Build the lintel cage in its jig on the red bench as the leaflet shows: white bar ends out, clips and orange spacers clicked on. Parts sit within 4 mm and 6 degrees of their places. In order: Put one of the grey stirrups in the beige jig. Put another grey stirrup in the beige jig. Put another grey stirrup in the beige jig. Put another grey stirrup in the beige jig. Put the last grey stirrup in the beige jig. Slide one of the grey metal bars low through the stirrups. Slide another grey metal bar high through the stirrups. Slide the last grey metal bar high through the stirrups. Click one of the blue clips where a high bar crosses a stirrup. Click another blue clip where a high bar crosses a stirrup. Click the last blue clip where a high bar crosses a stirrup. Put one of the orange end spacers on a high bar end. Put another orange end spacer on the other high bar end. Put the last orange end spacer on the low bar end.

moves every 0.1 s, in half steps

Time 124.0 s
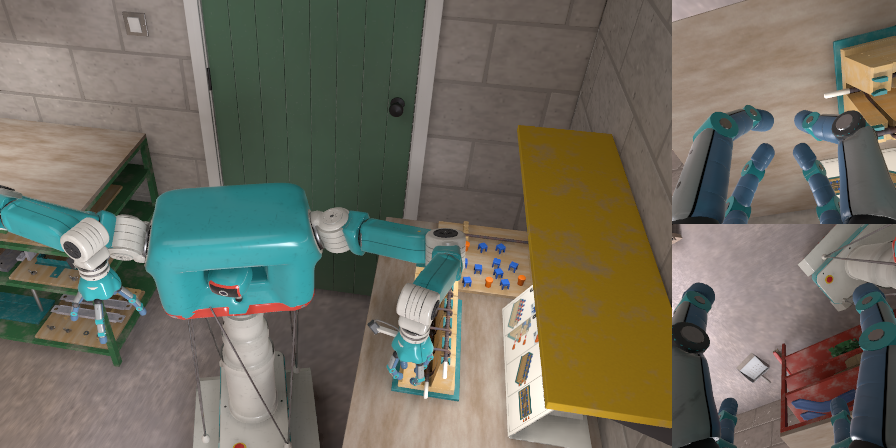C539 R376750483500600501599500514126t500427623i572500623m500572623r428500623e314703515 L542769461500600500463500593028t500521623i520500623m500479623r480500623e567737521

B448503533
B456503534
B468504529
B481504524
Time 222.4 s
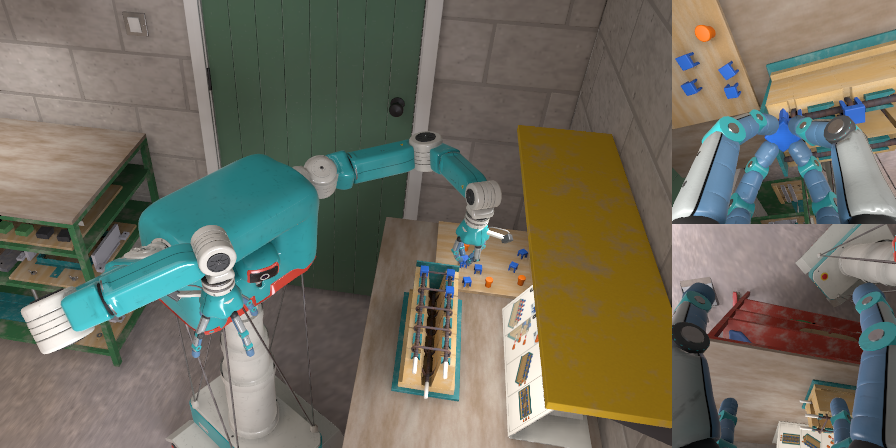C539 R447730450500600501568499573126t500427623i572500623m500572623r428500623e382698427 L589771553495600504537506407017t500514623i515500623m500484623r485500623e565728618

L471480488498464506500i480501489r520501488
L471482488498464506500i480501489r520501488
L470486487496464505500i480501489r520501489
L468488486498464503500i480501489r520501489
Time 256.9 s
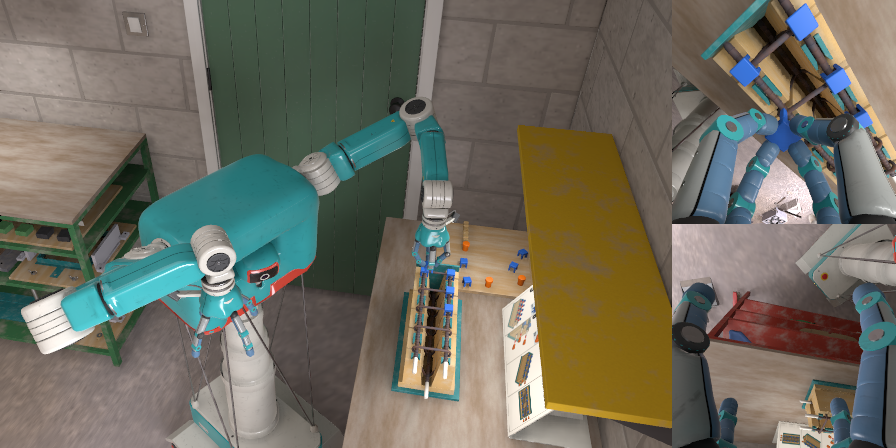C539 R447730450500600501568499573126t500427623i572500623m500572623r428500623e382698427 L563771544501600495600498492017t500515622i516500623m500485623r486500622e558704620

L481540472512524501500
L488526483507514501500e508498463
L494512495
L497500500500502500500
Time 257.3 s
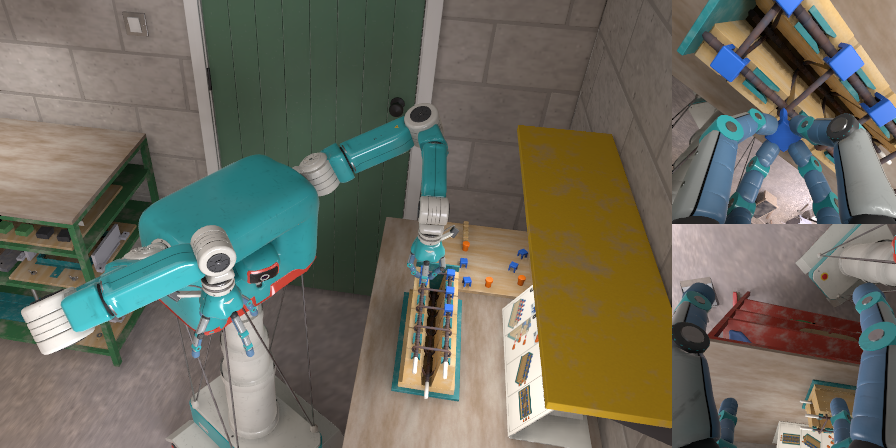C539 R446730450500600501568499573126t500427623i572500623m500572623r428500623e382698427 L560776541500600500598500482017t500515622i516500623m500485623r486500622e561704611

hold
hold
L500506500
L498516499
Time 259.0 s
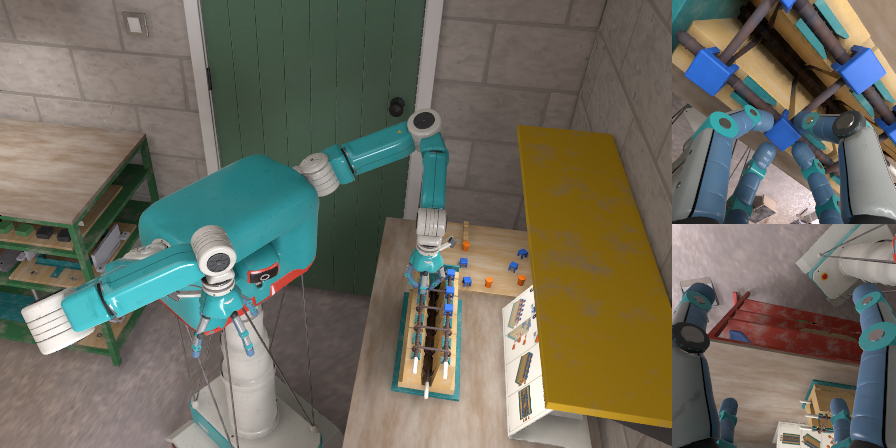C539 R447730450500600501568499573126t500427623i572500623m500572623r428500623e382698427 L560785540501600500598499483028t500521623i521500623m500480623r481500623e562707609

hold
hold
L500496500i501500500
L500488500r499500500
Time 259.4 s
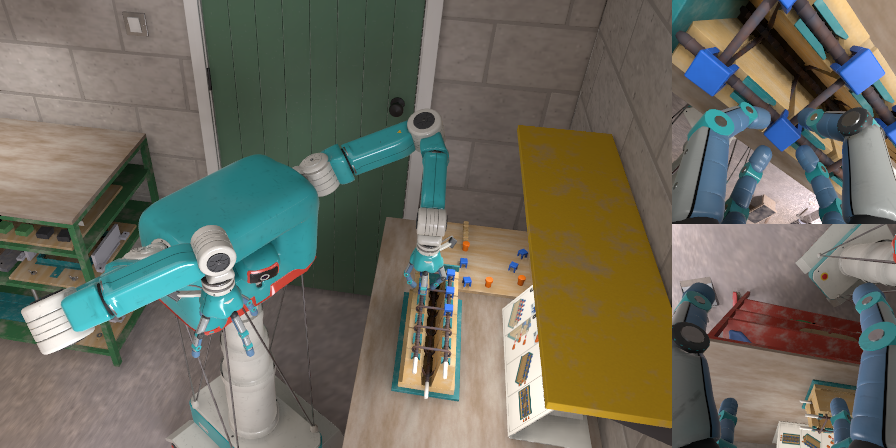C539 R447730450500600501568499573126t500427623i572500623m500572623r428500623e382698427 L561784540501600500598499483035t500524623i524500623m500476623r477500623e562707609

L497478500
L499482502
L499492502
hold
Lt500497500i497500500m500504500r504500500
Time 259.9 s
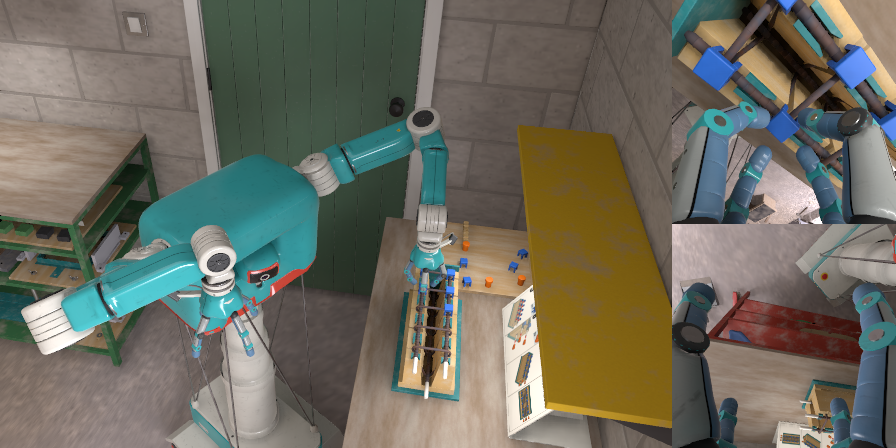C539 R447730450500600501568499573126t500427623i572500623m500572623r428500623e382698427 L561782540501600500598499483035t500524623i524500623m500476623r476500623e562706609

Lt500489500i489500500m500512500r511500500
Lr511500500
Lt500498500i496500499m500504499r504500499
Lt500494497i490500495m500511495r511500495
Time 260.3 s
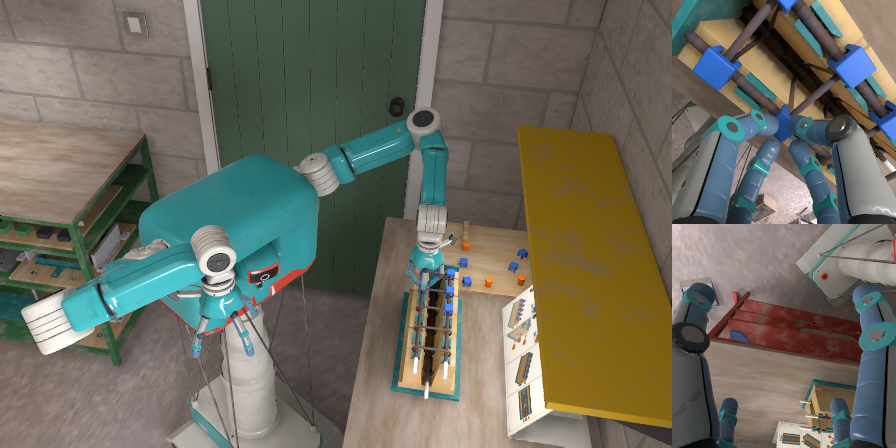C539 R447730450500600501568499573126t500427623i572500623m500572623r428500623e382698427 L560782540501600500598499483017t500516623i515500622m500486623r485500623e562706609

Lt500499500i498500499m500503499r502500499
Lt500494498i492500497m500509496r508500497
Lt500492496i489500495m500512494r511500494
Lt500489494i485500492m500515491r515500492
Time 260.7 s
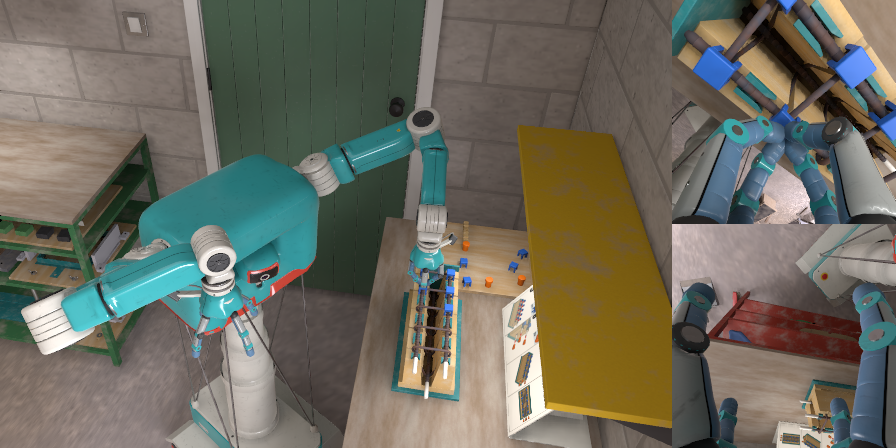C539 R447730450500600501568499573126t500427623i572500623m500572623r428500623e382698427 L560782540501600500598499483001t500508620i507500619m500494619r493500619e562706609

Lt500504502i505500503m500495503r495500503
Lt500503502i503500502m500498502r497500502
Lt500504503i505500503m500495503r495500503
Lt500499500i498500499m500502499r502500499
L499504502t500499502i501500502m500499502r500500502
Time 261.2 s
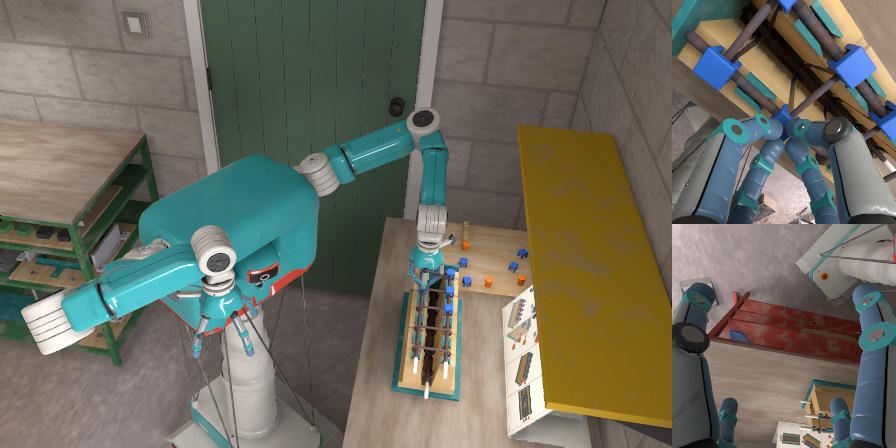C539 R447730450500600501568499573126t500427623i572500623m500572623r428500623e382698427 L560782540501600500598499483008t500512622i511500622m500490622r490500622e562706609

L499512502t500498499i498500499m500503499r502500499
L500518500t500494497i491500496m500510495r509500495
L500522500t500499500i499500500m500501500r501500500
L500522503t500495498i495500498m500506498r508500497
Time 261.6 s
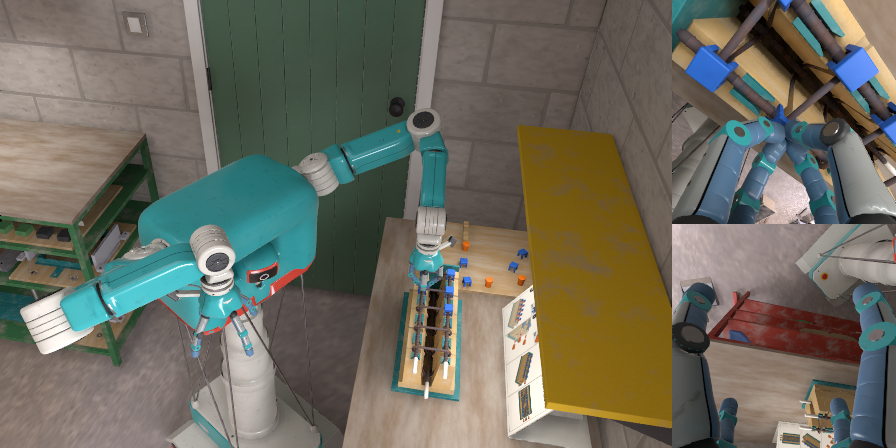C539 R446730450500600501568499573126t500427623i572500623m500572623r428500623e382698427 L560784540502600499598498483002t500509621i507500620m500494620r491500622e562707609

L499520504500500503500t500494497i494500497m500506497r509500495
Lt500493497i493500497m500508496r511500494
Li492500496m500509495r512500493
L499518504t500493497
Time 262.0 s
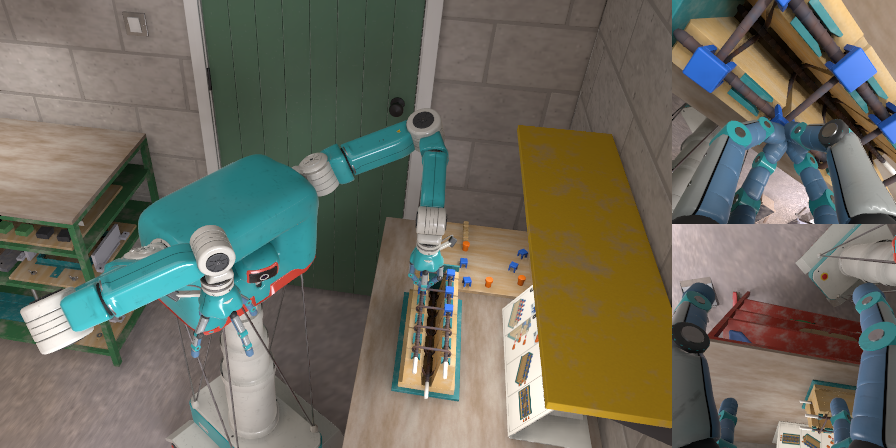C539 R446730450500600501568499573126t500427623i572500623m500572623r428500623e382698427 L561784540502600499598498483000t500508621i507500620m500495620r491500622e562707609

L498504506t500497498i496500498m500504498r508500495
L498492506t500503500i503500501m500496501r500500499
L498490503t500513502i514500503m500484503r488500501
Lt500514502i514500503m500484503r486500502
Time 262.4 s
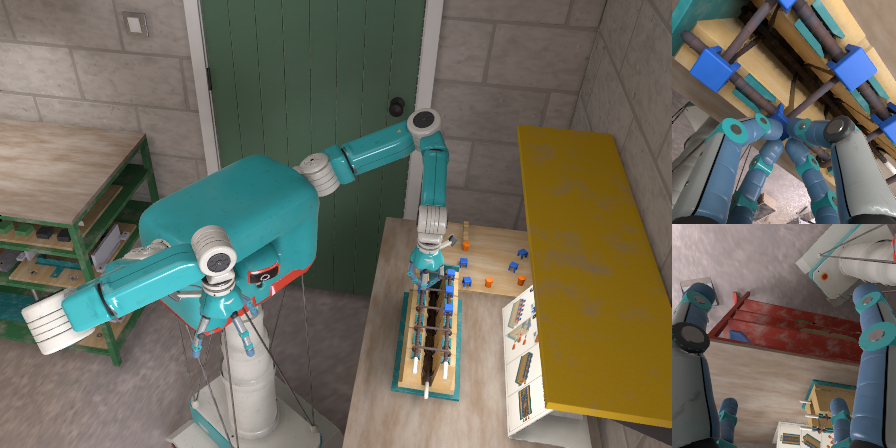C539 R447730450500600501568499573126t500427623i572500623m500572623r428500623e382698427 L560783540501600499598499483016t500516622i514500622m500487622r486500622e562707610

Lm500488502
Li506500501
Lt500501500
hold
L499504502
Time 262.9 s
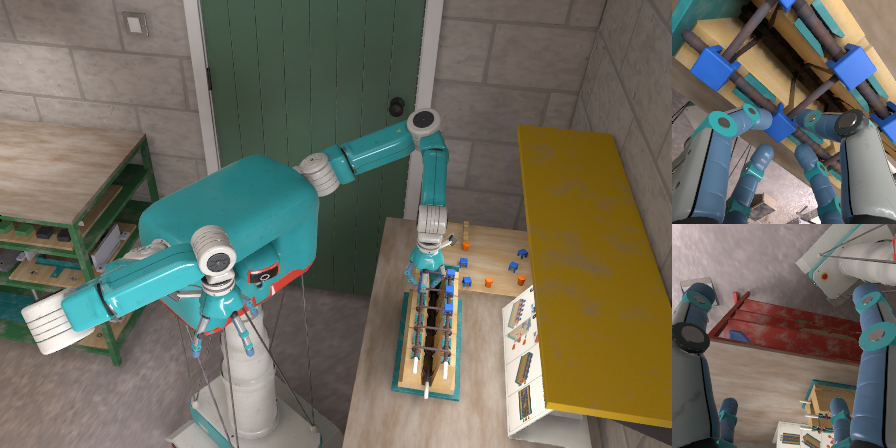C539 R447730450500600501568499573126t500427623i572500623m500572623r428500623e382698427 L560783540501600499598499483031t500522623i522500623m500478623r478500623e562707610

L499512502
hold
hold
L500498500
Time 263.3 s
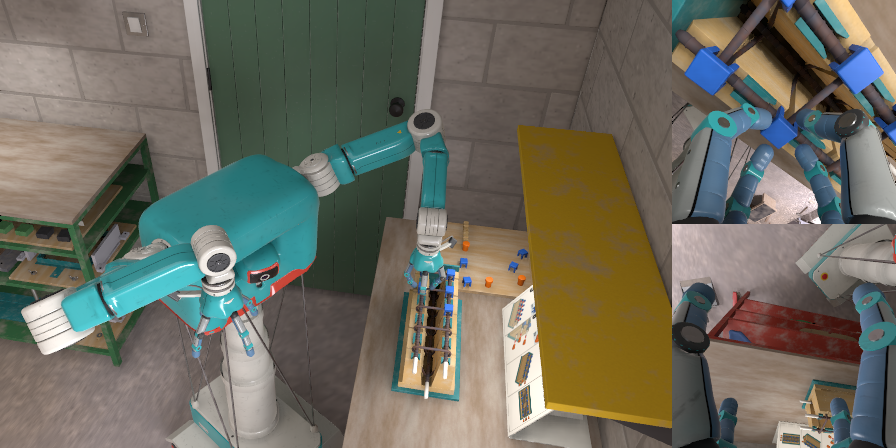C539 R447730450500600501568499573126t500427623i572500623m500572623r428500623e382698427 L560784540501600499598499483031t500522623i522500623m500478623r478500624e562707609

hold
hold
hold
L498498506
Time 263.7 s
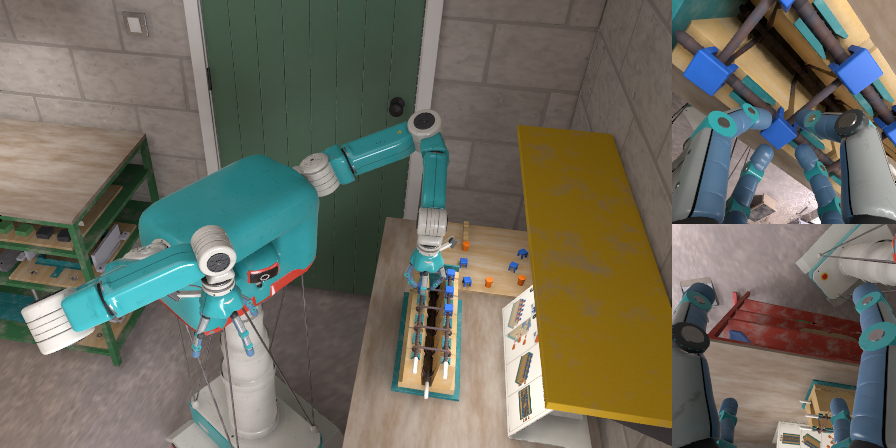C539 R447730450500600501568499573126t500427623i572500623m500572623r428500623e382698427 L561785540501600499598499483031t500522623i522500623m500478623r478500624e562707609

L497500510
hold
hold
Lt500496500i495500500m500504500r505500500
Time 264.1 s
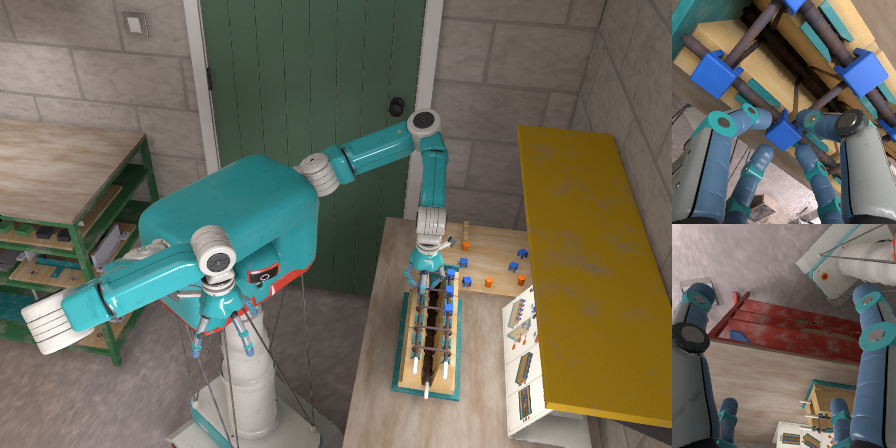C539 R447730450500600501568499573126t500427623i572500623m500572623r428500623e382698427 L560785541501600499598499483031t500522623i522500623m500478623r478500624e562707610

Lt500495500m500505500r506500500
Li494500500m500505500r506500500
Lt500495500i494500500m500505500r506500500
Lt500495500i494500500m500505500r506500500
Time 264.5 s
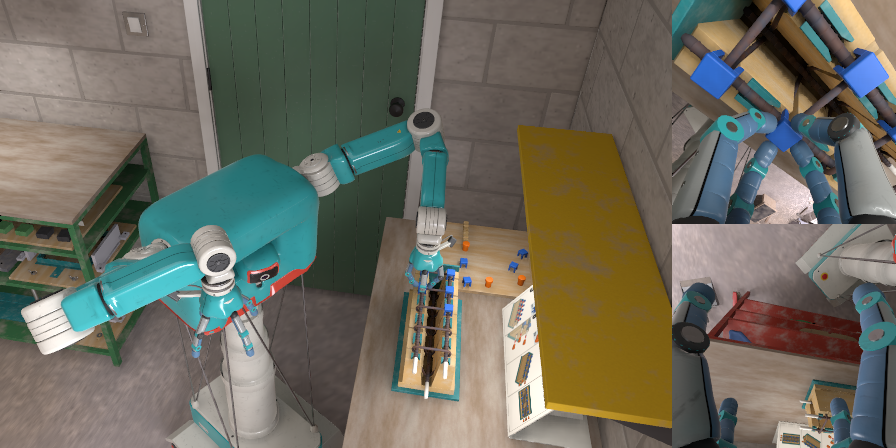C539 R447730450500600501568499573126t500427623i572500623m500572623r428500623e382698427 L560785541501600499598499483020t500516623i517500624m500483624r484500624e562707610

L499498502i499500499m500503500r502500499
Lt500496497i491500495m500508496r509500495
Lt500491495i484500491m500515492r516500491
Lt500487492i478500487m500521487r522500487
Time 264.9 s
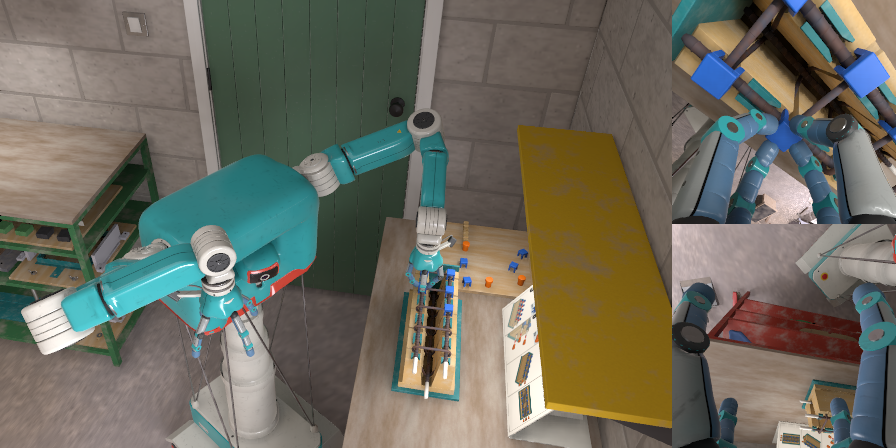C539 R447730450500600501568499573126t500427623i572500623m500572623r428500623e382698427 L560785541501600499598499483017t500515623i515500623m500485623r485500623e562707610

L499496502i479500488m500519488r521500488
L500492500i480500489m500519489
L499480494t500488494
L501468493500498500500e495484494
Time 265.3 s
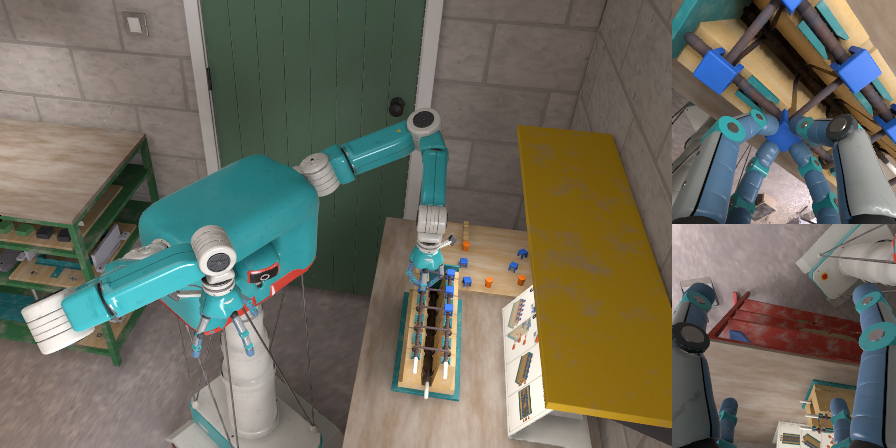C539 R447730450500600501568499573126t500427623i572500623m500572623r428500623e382698427 L560782541501600499599499483017t500515622i515500623m500485623r485500623e562707610

L502448494504488501500e492476494
L502432494506478502500e491474493
L506434489506470502500
L510442480503466502500
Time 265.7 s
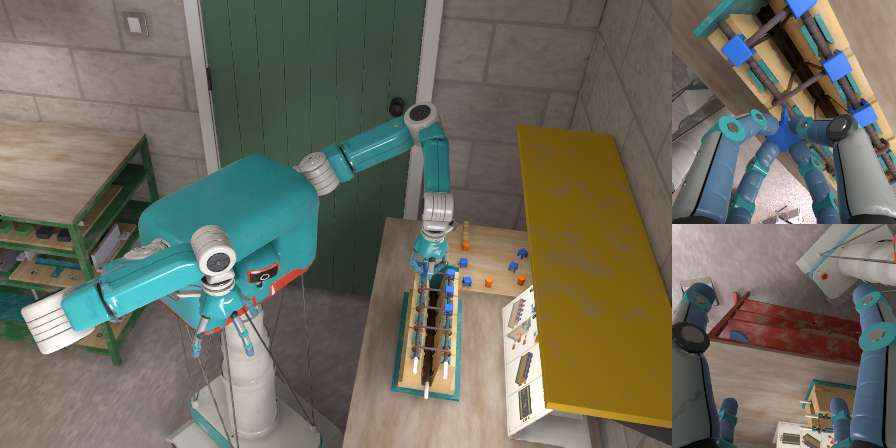C539 R447730450500600501568499573126t500427623i572500623m500572623r428500623e382698427 L562769538499600503600501501017t500515622i515500623m500485623r485500623e560702608

L512454469498464503500
L514464463492464504500
L513470460490464503500
L512470459489464501500
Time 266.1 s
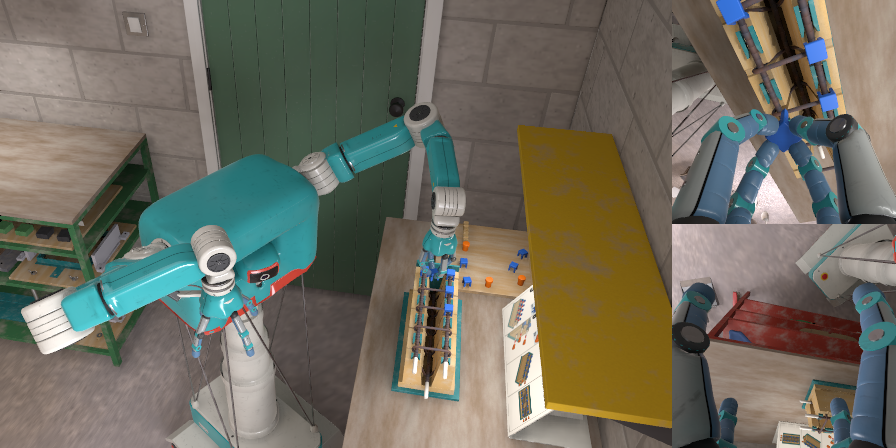C539 R447730450500600501568499573126t500427623i572500623m500572623r428500623e382698427 L565762530496600497596505529017t500515622i515500623m500485623r485500623e560699604

L515470458489464501500
L515472458489466501500
L513478460492464501500
L512482461493464502500
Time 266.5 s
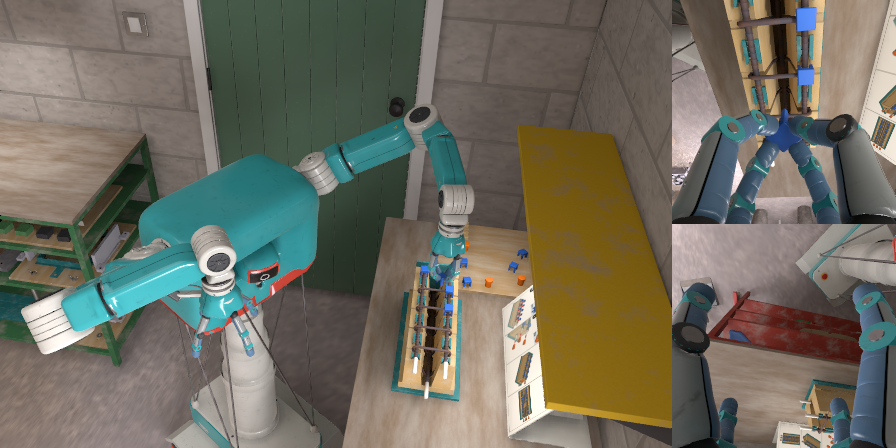C539 R447730450500600501568499573126t500427623i572500623m500572623r428500623e382698427 L568757520497599489584509553017t500515622i515500623m500485623r485500623e559698599

L511488463493464502500e495490474
L510496465494464501500
L509504469497464500500
L508512471502464501500
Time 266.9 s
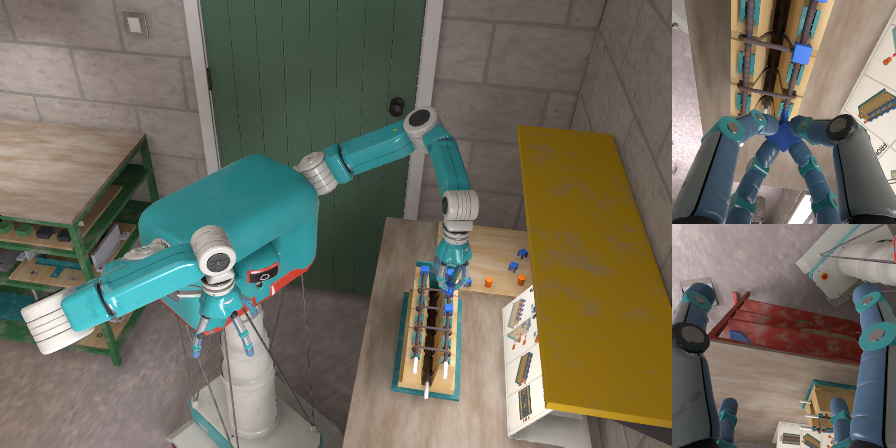C539 R447730450500600501568499573126t500427623i572500623m500572623r428500623e382698427 L570757512499599485566511574017t500515622i515500623m500485623r485500623e559696592

L508520473504462501500
L506526476504464501500
L503534480506464502500
L503542482509464502500
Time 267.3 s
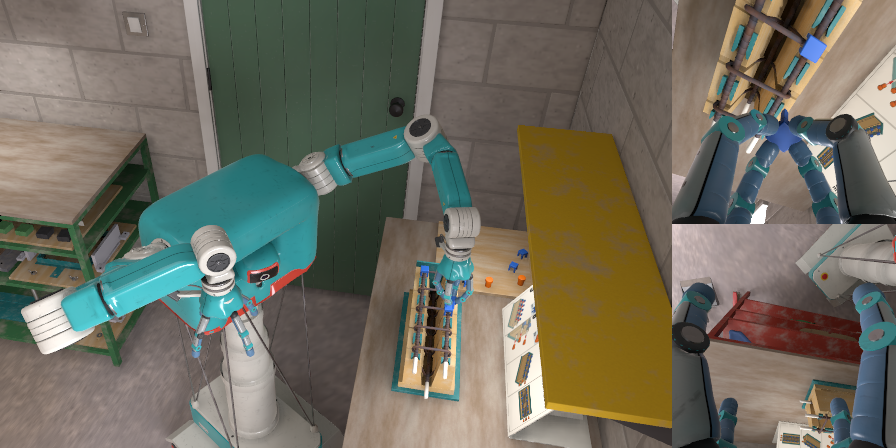C539 R447730450500600501568499573126t500427623i572500623m500572623r428500623e382698427 L572764507501600490542508590017t500515622i515500623m500485623r485500623e558698584

L502550484512466501500
L501552486513468503500
L500542490510472503500
L499528494506480502500
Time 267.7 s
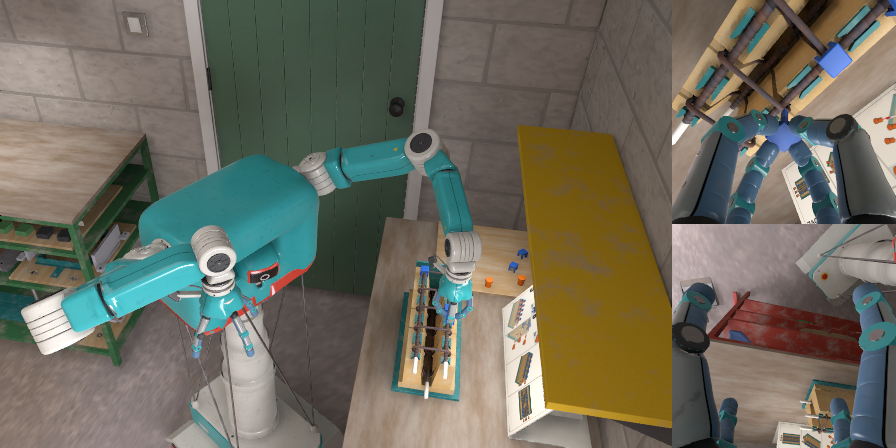C539 R447730450500600501568499573126t500427623i572500623m500572623r428500623e382698427 L572775504500600499520501598017t500515622i515500623m500485623r485500623e558702574

L500512497503490500500
hold
L499498502
hold
L499498502
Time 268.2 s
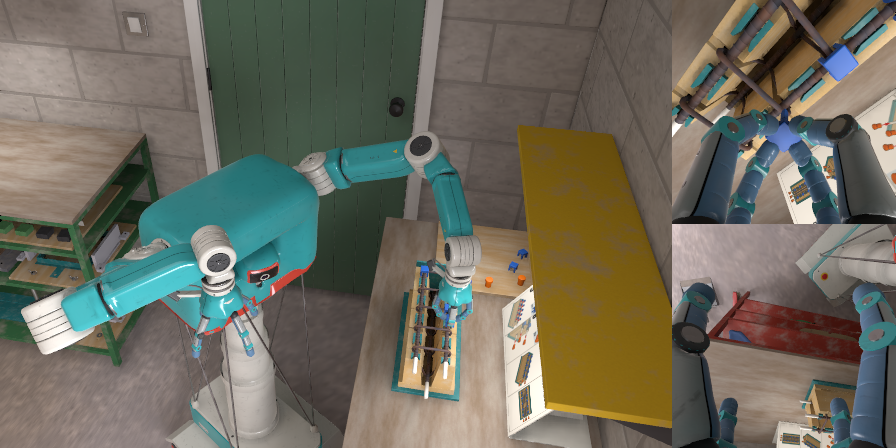C539 R447730450500600501568499573126t500427623i572500623m500572623r428500623e382698427 L572776504501600500518500598017t500515622i515500623m500485623r485500623e558703572

L499506502499498502500
L498516503
L496524502499500502500
L497530500499500502500
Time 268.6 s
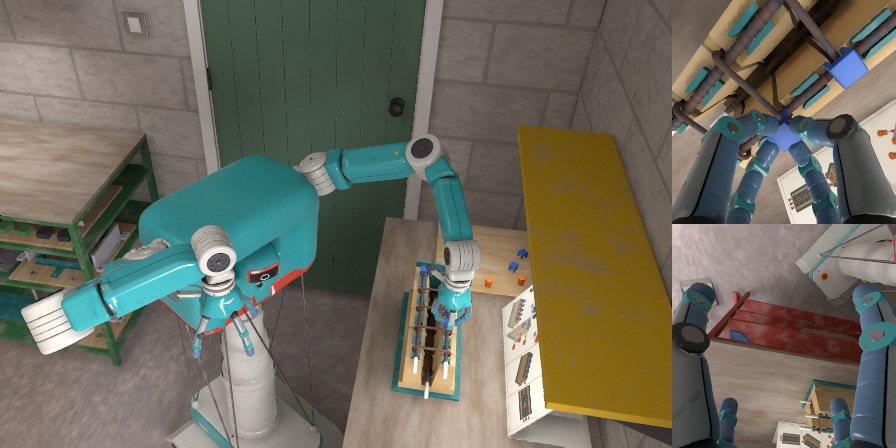C539 R447730450500600501568499573126t500427623i572500623m500572623r428500623e382698427 L572781504499600499517501599017t500515622i515500623m500485623r485500623e559705572

L497528500499500502500
L496520502499498502500
hold
L499500502t500491495i485500493m500514493r515500492
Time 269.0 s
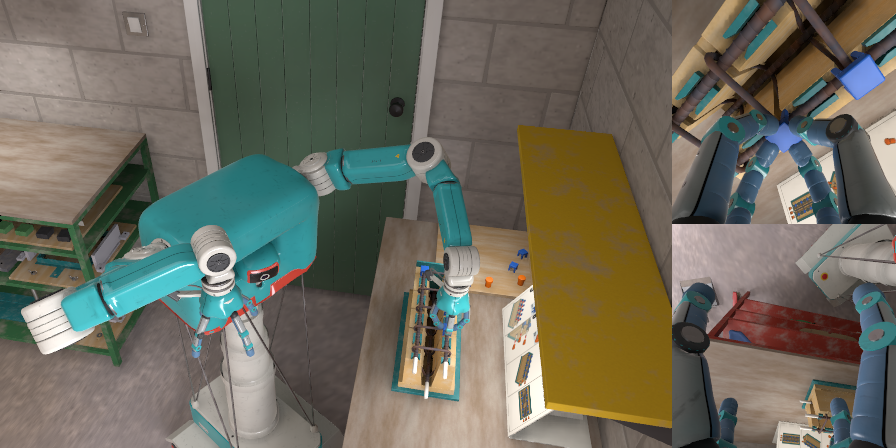C539 R447730450500600501568499573126t500427623i572500623m500572623r428500623e382698427 L572784504498600499516502599017t500515622i515500623m500485623r485500623e560707572

Lt500497499i495500498m500505498r506500498
Lt500501500i501500500m500499500r499500500
Lt500502500i502500500m500498500r498500500
Lt500503500i503500500m500497500r497500500
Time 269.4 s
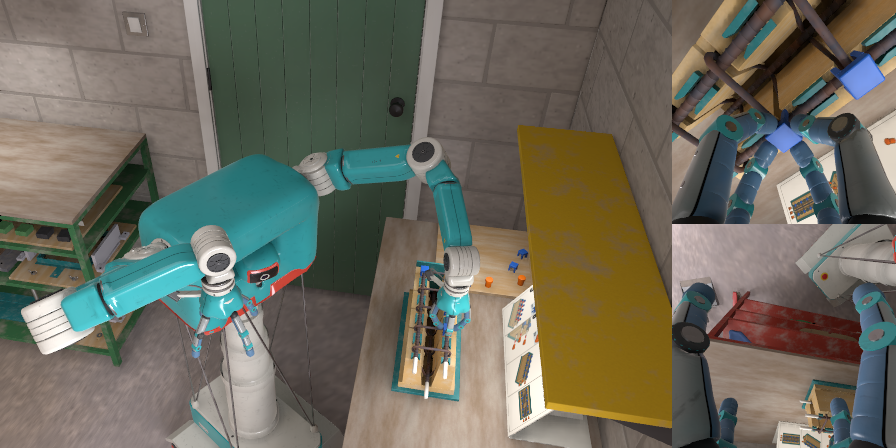C539 R447730450500600501568499573126t500427623i572500623m500572623r428500623e382698427 L572784504498600499516502599021t500517623i517500623m500483623r483500624e560707572

Lt500504500i504500500m500496500r496500500
Lt500506500i507500500m500494500r493500499
Li508500500
Li508500501r497500500
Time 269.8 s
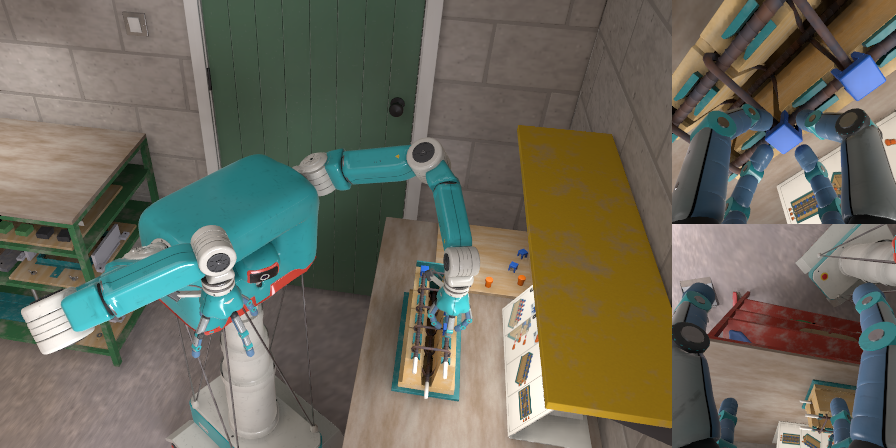C539 R447730450500600501568499573126t500427623i572500623m500572623r428500623e382698427 L572785504498600499516502599032t500523623i522500622m500477623r477500623e560707572

Li506500501
L499496502
L499486502501500498500
L497478500502500497500t500497501i499500501m500504500r504500500
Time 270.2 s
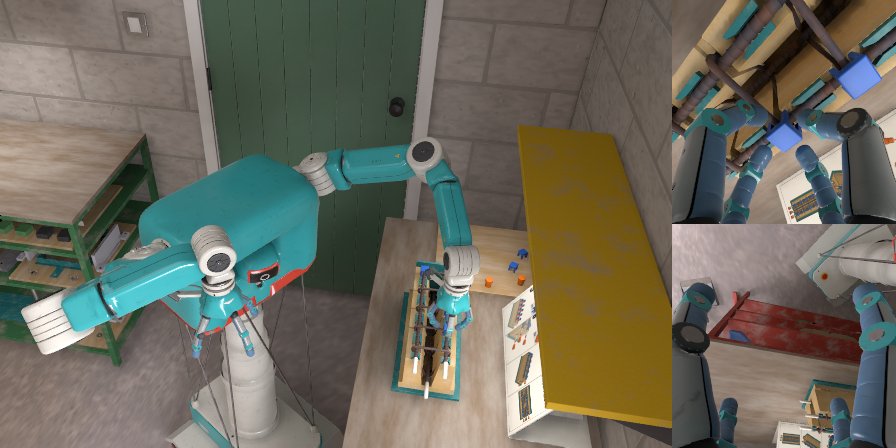C539 R447730450500600501568499573126t500427623i572500623m500572623r428500623e382698427 L572783504499600499516501599033t500523623i526500623m500477623r477500623e559706572

L498482499t500489501i489500500m500511500r511500500
Li488500500
Lt500494500i488500500m500505500r506500500
L499498502t500497499i494500499m500504499r504500499
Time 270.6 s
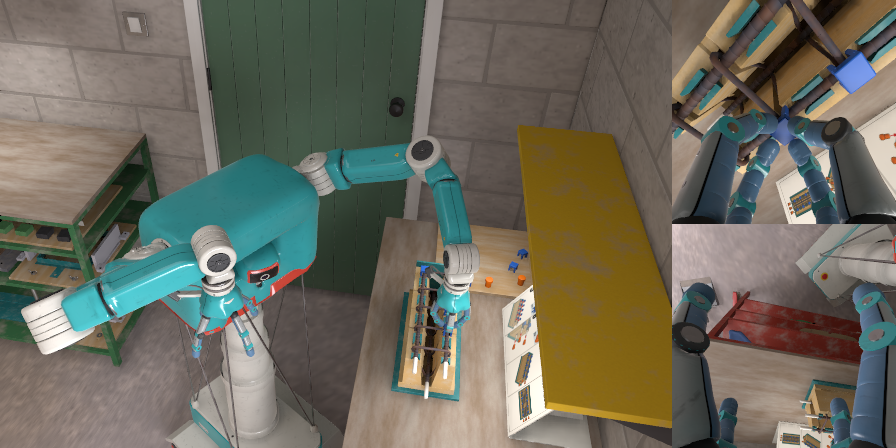C539 R447730450500600501568499573126t500427623i572500623m500572623r428500623e382698427 L572782504500600500516500599015t500513624i515500624m500485623r486500624e559705572

Lt500496498i496500498m500504498r505500498
L499498502t500497500i496500500m500504500r504500500
L499504502t500498499i496500499m500503499r503500499
L499512502t500494497i490500495m500508496r509500495
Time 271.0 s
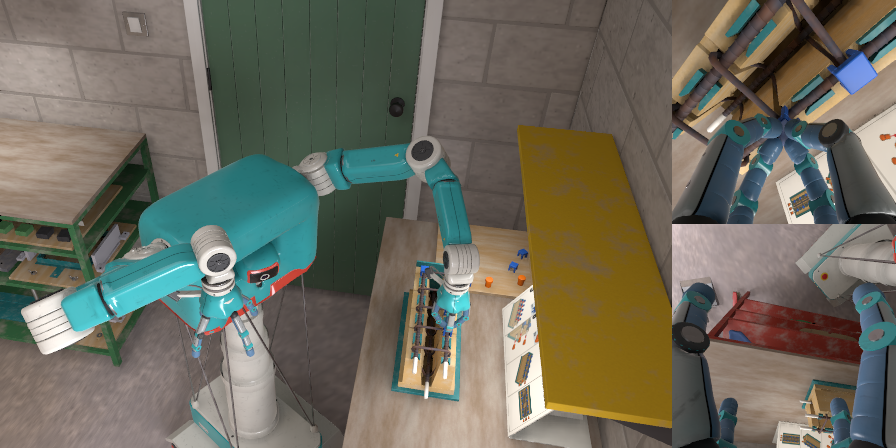C539 R447730450500600501568499573126t500427623i572500623m500572623r428500623e382698427 L572782504500600499516501599007t500510622i511500623m500489622r490500622e559706572

L498520503t500499499i497500498m500502499r502500499
L500526503t500494498i491500496m500507497r507500497
L500526503t500489494i484500491m500512493r513500493
Lt500487493i481500489m500515491r515500491
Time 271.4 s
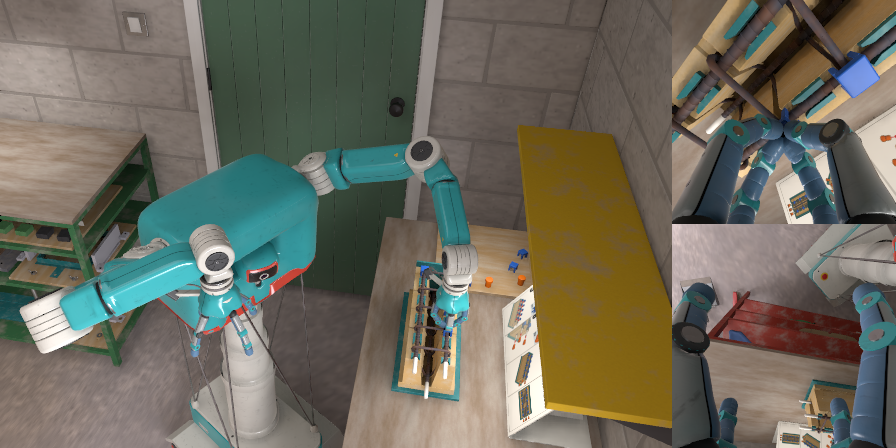C539 R446730450500600501568499573126t500427623i572500623m500572623r428500623e382698427 L572783504500600499516501599002t500509622i511500622m500493620r494500620e559706572

hold
hold
L500508500t500488494m500513492
L500496500t500493496i487500493m500508495r508500495
L502492497t500506500i503500499m500494501r493500501
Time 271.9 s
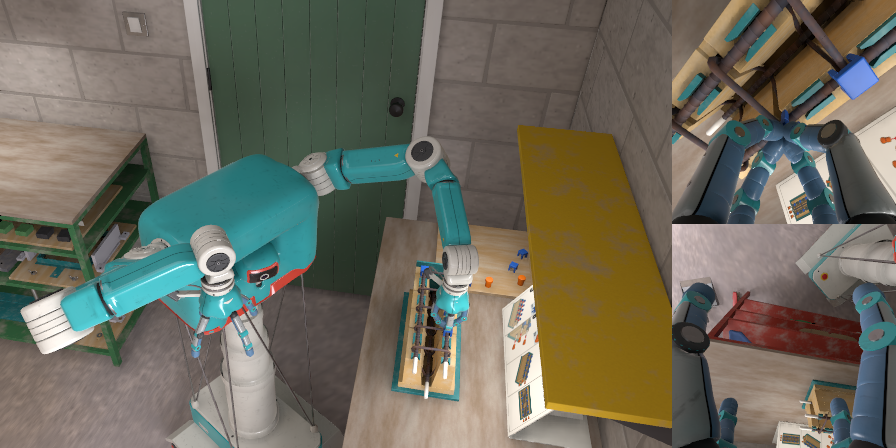C539 R446730450500600501568499573126t500427623i572500623m500572623r428500623e382698427 L571783504499600500516500599001t500508622i509500622m500494620r495500620e559706572

Lt500514501i512500501m500485503r484500503
Lt500514502i514500501m500485503r484500503
hold
Li506500501
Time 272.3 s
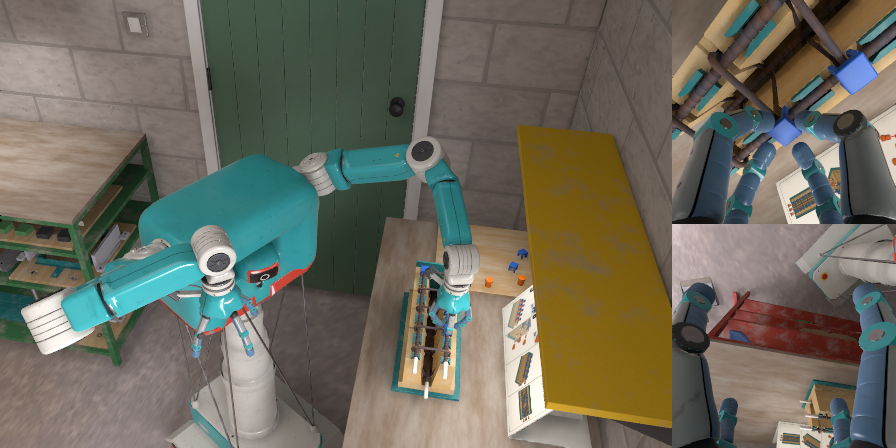C539 R447730450500600501568499573126t500427623i572500623m500572623r428500623e382698427 L572783504500600500516500599029t500522623i521500623m500480623r480500623e559706572

hold
L498506503
L499512502
L499508502
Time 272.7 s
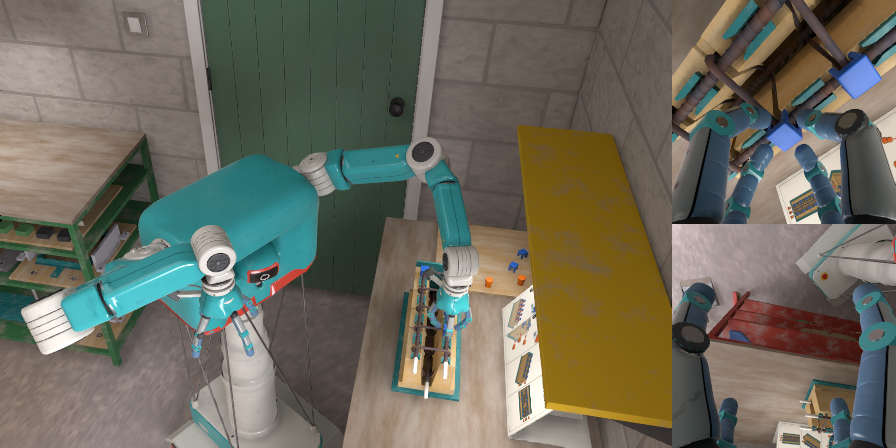C539 R447730450500600501568499573126t500427623i572500623m500572623r428500623e382698427 L572784504500600500516500599032t500523623i523500623m500478623r478500623e559707571

hold
hold
hold
L500498500
L501498498t500495500i496500500m500505500r505500500
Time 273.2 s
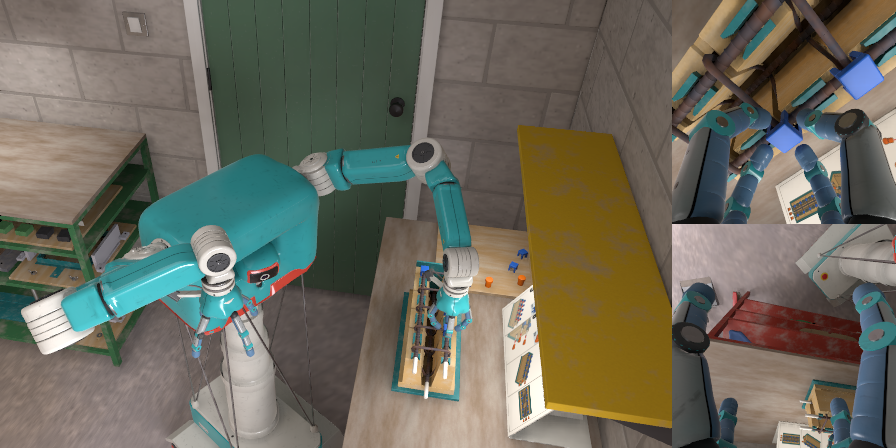C539 R447730450500600501568499573126t500427623i572500623m500572623r428500623e382698427 L572785504500600500516500599032t500523623i523500623m500478623r478500623e559707571

Lr506500500
Lt500495500i495500500m500506500
Lt500495500i495500500m500506500r506500500
Lt500495500i495500500m500506500r506500500
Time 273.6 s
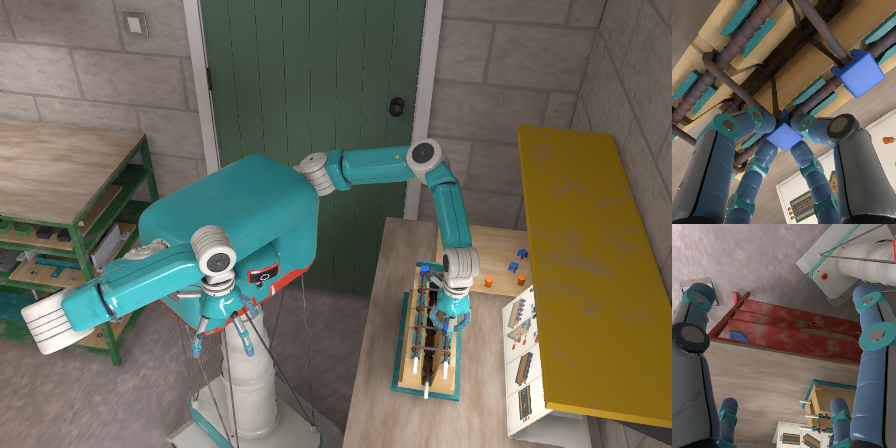C539 R447730450500600501568499573126t500427623i572500623m500572623r428500623e382698427 L572785504500600500516500599020t500517624i517500623m500483624r483500624e559707571

Lt500498499i495500500m500501499r501500499
Lt500500499i495500500
Lt500493497i494500497m500510495r510500495
Lt500488495i487500493m500518492r519500492
Lt500486493i485500491m500520490r522500489
Lt500489495i488500493m500516492r517500492
L499494502
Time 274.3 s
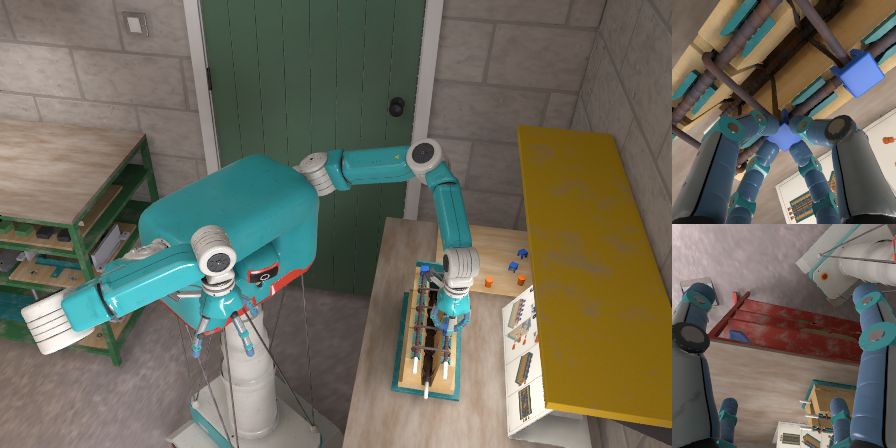C539 R447730450500600501568499573126t500427623i572500623m500572623r428500623e382698427 L572785504500600500516500599017t500515623i515500623m500485623r485500624e559707571

L499492502
L497490500
L498488499
L500488500t500488494i485500492m500518491r518500490
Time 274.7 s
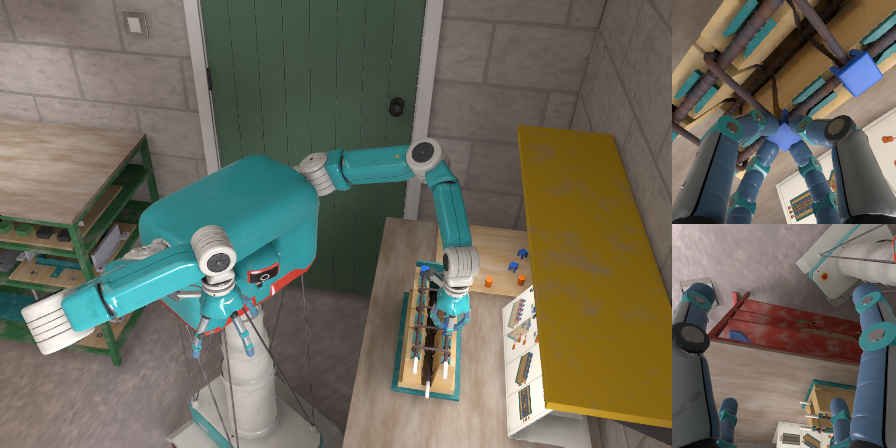C539 R447730450500600501568499573126t500427623i572500623m500572623r428500623e382698427 L572784504500600500516500599017t500515623i515500623m500485623r485500624e559707571

Lt500486493i484500491m499519490r520500489
Lt500485492i482500490m499521488r522500488
hold
L499496502t500489495i486500493m500516492r517500492
L499502502t500496499i495500498m500506498r506500498
L499510502t500501500i501500500m500499500r499500500
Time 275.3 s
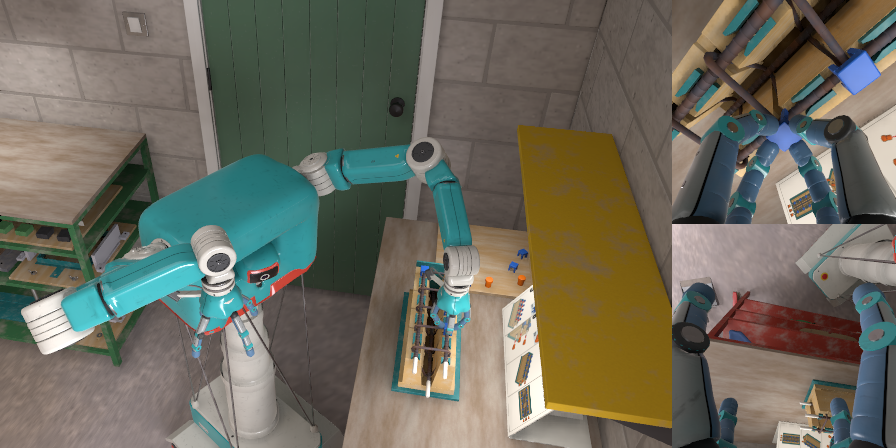C539 R447730450500600501568499573126t500427623i572500623m500572623r428500623e382698427 L572784504500600500516500599017t500515624i515500623m500485624r484500624e559707571

Lt500502500i502500500m500498500r498500500
L499498502t500503499i503500499m500497499r497500499
L499480502t500504499i504500499m500496499r496500499
L499462504500502500500t500507499i507500500m500493499r493500499
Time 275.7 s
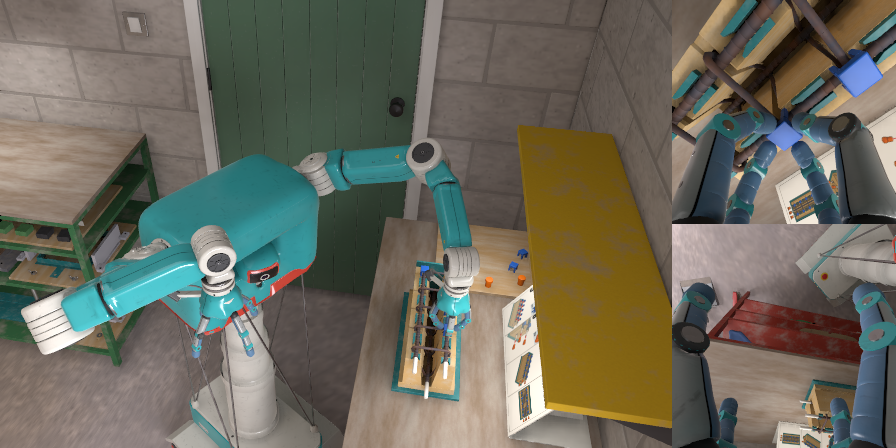C539 R447730450500600501568499573126t500427623i572500623m500572623r428500623e382698427 L572783504500600500516500599024t500519623i518500622m500482623r481500623e559706571

L502458520500508500500t500505500i505500501m500494500r494500500
L508466539500516500500r496500500
L518480562500524500500r499500500e507482556
L523492581500532500500i501500500
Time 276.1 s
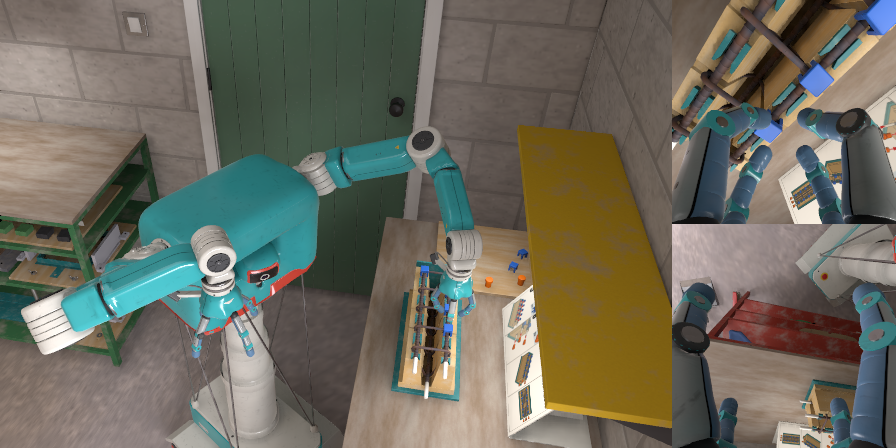C539 R447730450500600501568499573126t500427623i572500623m500572623r428500623e382698427 L574776512500600500527500596034t500524623i523500623m500476623r476500623e560702580

L523498591500534500500
L525498595500536500500
L526496591502536501500
L525496588502536501500
